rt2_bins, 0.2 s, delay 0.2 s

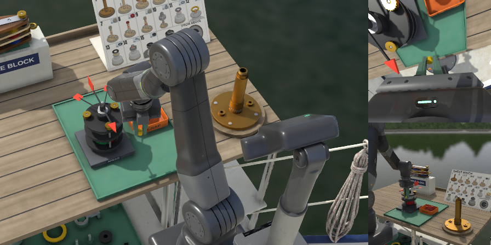R 465 14 168, 1 0 -100, -24 -97 0, 15. Base. Camera -601 515 1580, 56 -34 -76, -46 -89 6

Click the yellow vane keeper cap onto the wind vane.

0 160 149 148 128 129 107 254 128 128 128
